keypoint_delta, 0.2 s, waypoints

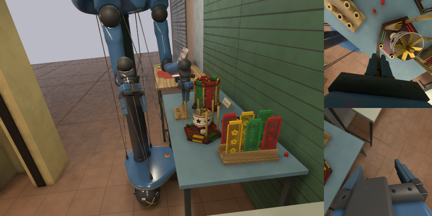R -154 350 746, 17 85 -49, -75 -22 -63, 94. L 116 458 1090, 0 100 0, 61 0 -79, 13. Base. Camera 1447, -4 42 91, 100 9 0

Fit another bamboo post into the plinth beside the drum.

R500500501 L498504475491501509509501490 B500500500
